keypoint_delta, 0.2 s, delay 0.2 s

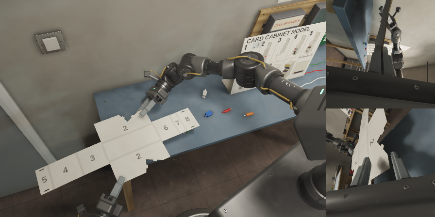R -35 894 575, -62 35 -71, -31 71 63, 41. L -91 897 295, 37 1 93, -1 -100 1, 1. Camera 979, 5 83 55, 100 -6 0

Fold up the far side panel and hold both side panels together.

R507474494483544535500488501 L497469510503543499506533492
